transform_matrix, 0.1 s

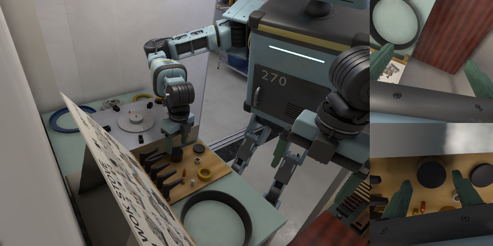R 439 -205 872, 0 0 -100, -100 6 0, 62. L 520 192 1098, 0 0 -100, 0 100 0, 110. Base. Camera 912 192 1426, -64 -50 -59, -66 75 8
right matrix: -0.060 -0.998 0.000 0.439 -0.998 0.060 0.001 -0.205 -0.001 0.000 -1.000 0.872; gripper: 0.062
left matrix: -1.000 0.000 0.000 0.520 0.000 1.000 0.000 0.192 0.000 0.000 -1.000 1.098; gripper: 0.110
base: 0.000 0.000 0.000

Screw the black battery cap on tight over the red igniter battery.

right matrix: -0.056 -0.998 0.001 0.439 -0.998 0.056 0.001 -0.205 -0.001 -0.001 -1.000 0.869
